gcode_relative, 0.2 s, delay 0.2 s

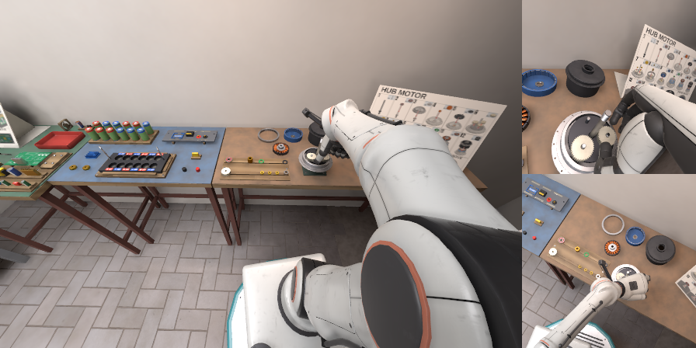R 498 -197 922, 15 9 -98, 52 -86 -1, 23, tips 24 35 155, 24 98 157, 9 62 104, -14 57 90, -31 56 81. Base. Head -9 49. Camera 18 144 1415, 65 -10 -75, -15 -99 0

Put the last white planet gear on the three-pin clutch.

G91 G1 X1.5 Y10.6 Z37.4 A-0.1 B-0.2 C5.5 S22.6
M100 (little) 0.5 -0.1 1.8
